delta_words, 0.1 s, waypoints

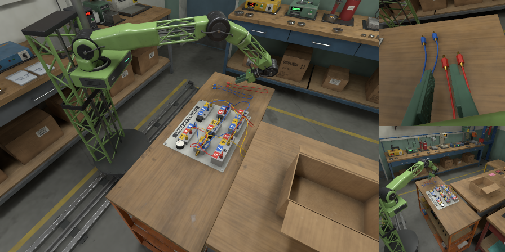R 325 822 1210, -79 56 22, 27 0 96, 26. Base. Camera 883, 0 73 68, 100 0 0

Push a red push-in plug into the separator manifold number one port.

R right 2 down 15 away 7 tipleft 1 B500500500
